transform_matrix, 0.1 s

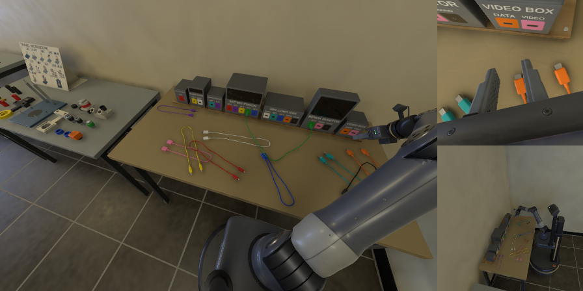R 621 -299 96, 45 20 -87, 39 -92 0, 31. Base. Camera 12 176 593, 58 19 -79, 31 -95 0
matrix: 0.798 0.394 0.455 0.621 0.342 -0.919 0.196 -0.299 0.495 -0.001 -0.869 0.096; gripper: 0.031
base: 0.000 0.000 0.000

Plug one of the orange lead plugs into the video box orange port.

matrix: 0.755 0.496 0.429 0.617 0.430 -0.868 0.246 -0.354 0.495 -0.001 -0.869 0.087
